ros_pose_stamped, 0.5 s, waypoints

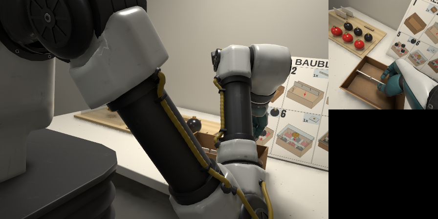R 437 -232 71, -19 32 -93, 98 4 -18, 6, tips 15 32 125, 15 61 125, 6 45 73, -10 41 65, -22 40 59. Base. Camera -223 -422 315, 85 47 -25, 49 -87 5
pose: {position: {x: 0.4368, y: -0.2323, z: 0.0706}, orientation: {x: -0.691, y: -0.698, z: -0.049, w: 0.182}}
gripper: {position: 0.0057}
thumb: {thumb_x: 0.0150, thumb_y: 0.0322, thumb_z: 0.1247}
index: {index_x: 0.0154, index_y: 0.0612, index_z: 0.1254}
middle: {middle_x: 0.0064, middle_y: 0.0447, middle_z: 0.0731}
ring: {ring_x: -0.0096, ring_y: 0.0412, ring_z: 0.0645}
little: {little_x: -0.0219, little_y: 0.0400, little_z: 0.0585}
base: {forward: 0.0000, left: 0.0000, turn_left: 0.000}

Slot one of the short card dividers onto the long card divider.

pose: {position: {x: 0.4348, y: -0.2333, z: 0.0957}, orientation: {x: -0.696, y: -0.691, z: -0.120, w: 0.152}}
gripper: {position: 0.0059}
thumb: {thumb_x: 0.0150, thumb_y: 0.0321, thumb_z: 0.1247}
index: {index_x: 0.0158, index_y: 0.0605, index_z: 0.1256}
middle: {middle_x: 0.0063, middle_y: 0.0437, middle_z: 0.0734}
ring: {ring_x: -0.0096, ring_y: 0.0402, ring_z: 0.0651}
little: {little_x: -0.0209, little_y: 0.0390, little_z: 0.0595}
base: {forward: 0.0001, left: 0.0000, turn_left: 0.000}
